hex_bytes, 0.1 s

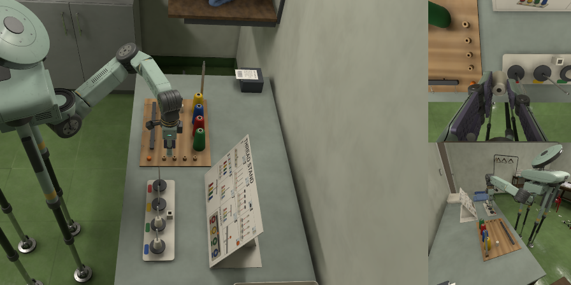R -76 1182 1014, 0 100 0, 6 0 -100, 23. Base. Camera 2187, 6 74 66, 100 -8 0

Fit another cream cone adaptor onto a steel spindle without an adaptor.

7D491D7F4800800800E00800800800
